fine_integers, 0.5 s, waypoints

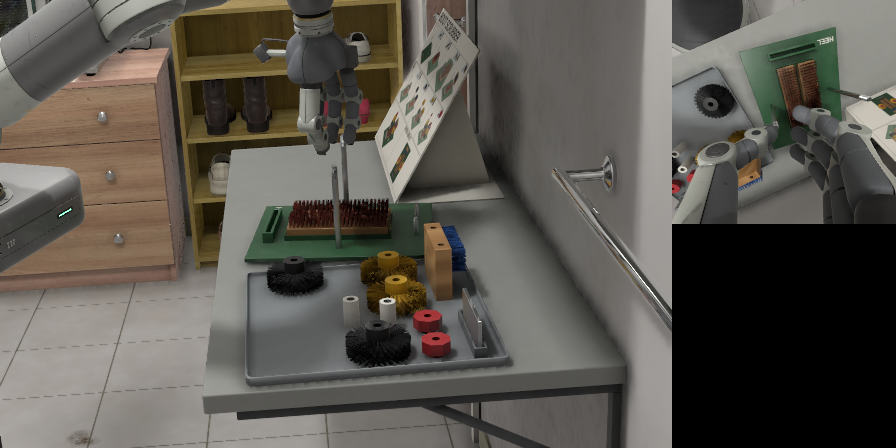R 448 412 203, -2 16 -99, 1 99 16, 17, tips 0 -21 175, 30 20 178, 0 20 178, -30 20 178. Camera 1124 -1166 690, -37 86 -35, 93 37 -5
44767,41211,20260,-142,-31150,-2557,1711,0,-2078,17545,3034,1964,17834,0,1964,17833,-3034,1976,17828

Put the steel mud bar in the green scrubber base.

59470,29045,17436,-7207,-30542,-1894,1815,0,-2112,17581,3034,1944,17839,0,2053,17838,-3034,1956,17833
